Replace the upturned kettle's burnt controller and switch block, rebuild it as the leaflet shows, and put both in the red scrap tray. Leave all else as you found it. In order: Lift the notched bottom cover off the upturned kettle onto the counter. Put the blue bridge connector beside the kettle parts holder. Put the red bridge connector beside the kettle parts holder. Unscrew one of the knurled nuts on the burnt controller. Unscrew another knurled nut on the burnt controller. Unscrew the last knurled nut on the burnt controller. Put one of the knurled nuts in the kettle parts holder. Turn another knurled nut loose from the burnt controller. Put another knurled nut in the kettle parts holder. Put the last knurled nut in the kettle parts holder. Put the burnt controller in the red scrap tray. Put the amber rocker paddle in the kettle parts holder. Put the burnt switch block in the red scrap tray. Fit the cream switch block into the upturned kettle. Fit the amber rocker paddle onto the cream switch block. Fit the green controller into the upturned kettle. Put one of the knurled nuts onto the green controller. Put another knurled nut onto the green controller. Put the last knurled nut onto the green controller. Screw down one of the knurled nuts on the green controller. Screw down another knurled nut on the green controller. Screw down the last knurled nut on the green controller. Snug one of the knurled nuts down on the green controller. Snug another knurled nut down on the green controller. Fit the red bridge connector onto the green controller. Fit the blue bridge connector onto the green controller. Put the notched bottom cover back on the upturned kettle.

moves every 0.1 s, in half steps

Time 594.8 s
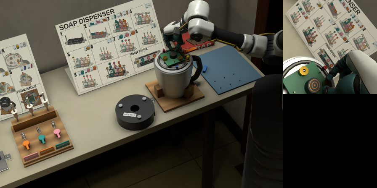C544 R503785605500600499423501564003t513535623i516560624m507545563r490543556l478541551e594770576

R504498501499508499500
R504498501499516499500t511531485i506473487
R503500500501520499500
R504498499501518499500
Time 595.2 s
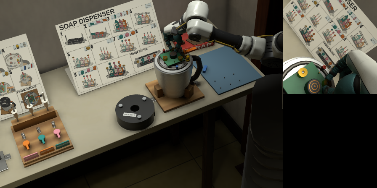C544 R503785605501600499428501570003t514535623i516560624m507545563r490543556l478541551e592771574

R504498499501512499500
hold
hold
Rt509524490i504479491
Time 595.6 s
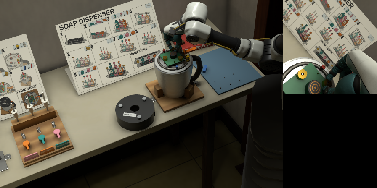C544 R503785605501600499432501573003t513535623i516560624m507545563r490543556l478541551e590772572

R504496501500494500500t503508498i501493498
R503490500501462501500t500499500i500501500
R500486497501426501500t500497500i499503500
R500486497500402500500t500497500i499503500
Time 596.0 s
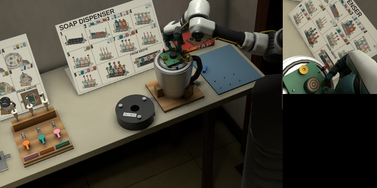C544 R503785606501600500416501554006t514532624i516562625m507545563r490543556l478541551e597767581

R500490497499400499500
R499498496499432501500
R497504494t500497500m500500501r500500501l500500501
R497506492499494501500
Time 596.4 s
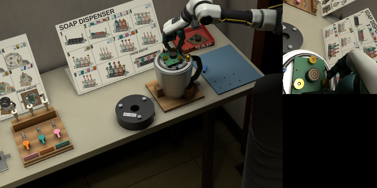C544 R503785606501600500400501509009t513530624i515564625m507545563r490543556l478541551e605754595

R499504496t502502501i500498501m499498511r500498510l501498509
hold
Ri500497501
Rt501505499i501496499r500500502l500500501
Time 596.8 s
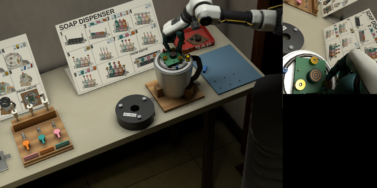C544 R503785605501600500400501509007t515531625i516563626m506543573r490541566l479539560e605754595

Rt501510497i501491497m500500498r500500498l500500498
R500502497t501511496i501489496m500500497r500500497
Rt501509497i501491497l501500497
R500500497t501512496i502488496m500500497r500500497
Rt501513496m500500497r500500497l501501498
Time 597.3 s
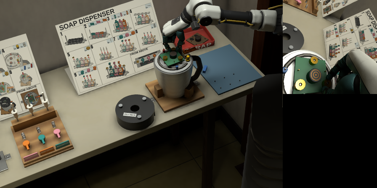C544 R503785605501600500400501509004t515533624i516561625m506543571r490540563l479539557e605754595

Ri502488496m500500497l500500498
Rm500500497r500500497l500500498
Rm500500497l500500498
Rt502522492i503480492m500500497r500501497l500501498
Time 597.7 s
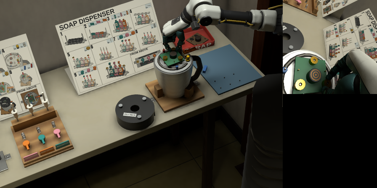C544 R503785605501600500400501509004t515533624i516561625m506544566r490540559l479540553e605754595

Rt504531486i505471486m500500497l500501498
R501500499501504499500t504532486i506470486m500501498r500501498
R501500499500510500500m500501498r500501498l500501498
R500500500500516500500t505531486
R500500500501518499500i506471485r500501499
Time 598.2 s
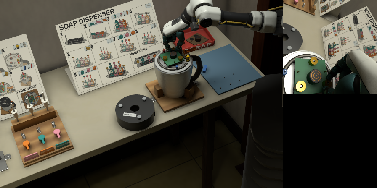C544 R503785605500600499401500515003t513534624i516560625m506545563r490542556l478541551e605755594

R501500501501518499500
R501500501501518499500
R503498503501520499500
R503498503500520500500
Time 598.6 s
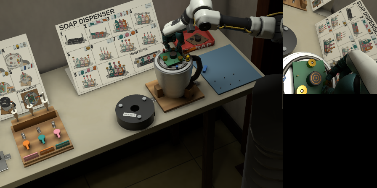C544 R503785605501600499404501527002t514534624i516559624m506545563r490542556l478541551e603759590

R503498503500520500500
R503498503501518499500
R504498504501514499500
R504500504501508499500
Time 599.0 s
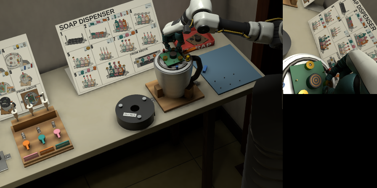C544 R503785605500600499407501538002t513534624i516559624m506545563r490542556l478541551e601762587

Rt508531485i505472486r500501499
hold
R504498504501502499500
hold
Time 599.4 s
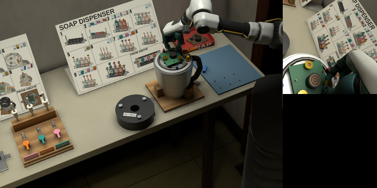C544 R503785605501600499408501539003t515535624i517560625m506545563r490543556l478542551e601762587

hold
R501500499501506499500
R501500499501512499500
R503500500501516499500
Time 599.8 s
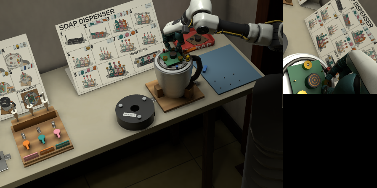C544 R503785605501600499409501543003t515535624i517560625m506545563r490543555l478541551e600764585

R503500500500516500500
R503500500499516499500
R503500500500514497500
R503500500501510499500
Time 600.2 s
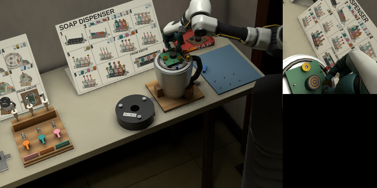C544 R503785605501600499414501552002t514535624i517559625m506545563r490543555l478541551e598766582

hold
hold
R504500501500508497500
R504500501500514497500
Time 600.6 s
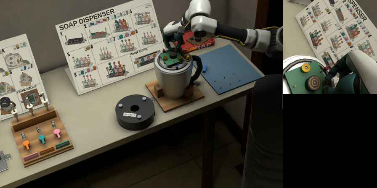C544 R503785605500600499416501554002t514535623i517560625m506545563r490543555l478541551e597767580

R504500501501518499500
R504500501501518499500
Rt509531486
hold
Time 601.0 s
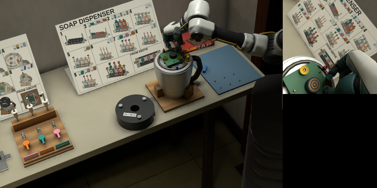C544 R503785605501600499422501562002t513535623i517559625m506545563r490543555l478542551e594769577

hold
R503498500500508500500
R503498500500514500500
R503500500501516499500
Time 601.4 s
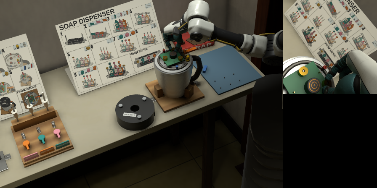C544 R503785605500600499425501566002t513535624i517559625m506545563r490543555l478542551e593770576

R504498499501514499500t510531485
R504498499501510499500
hold
hold
